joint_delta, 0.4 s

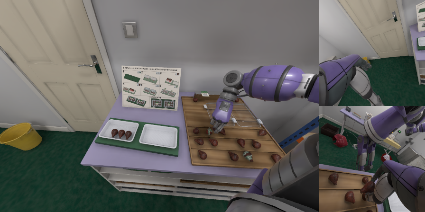R joints 105 100 -103 99 121 -88 -121, 243 -449 934, 0 0 -100, -40 92 0, 18, tips 15 24 124, 15 70 125, 6 44 63, -10 42 57. L joints 24 68 50 114 78 -109 7, 349 471 1180, 0 0 -100, -100 0 0, 96, tips 15 12 123, 21 -106 124, 4 -106 125, -13 -107 122. Torso joints 465. Base. Head -34 42. Camera 139 -47 1359, 61 -42 -68, -56 -83 0

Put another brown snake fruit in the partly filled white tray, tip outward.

R560477520589531604780485t500510498i501489498m500500500r500501499 L500500501500501500500500 E501500
